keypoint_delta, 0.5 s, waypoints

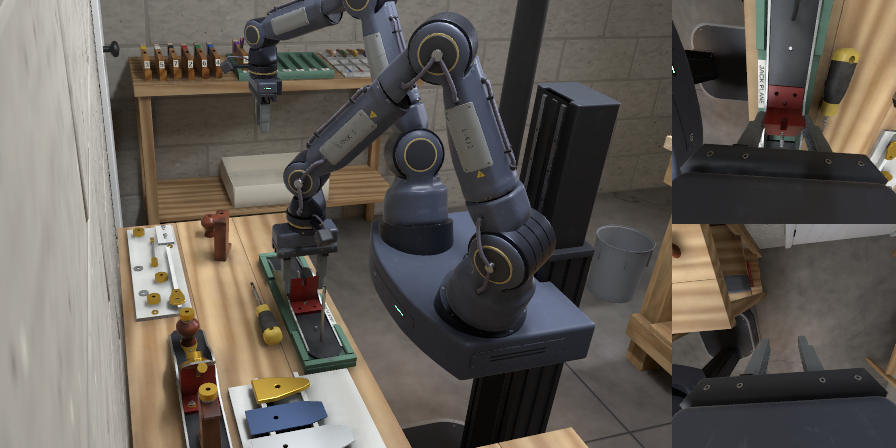R -150 581 1602, 0 100 0, -30 0 95, 40. L -22 693 1064, 0 100 0, -95 0 -31, 53. Base. Camera 1612, 3 47 88, 100 -6 0

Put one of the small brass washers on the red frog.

R500500500 L500489501487501495512501503 B500500500
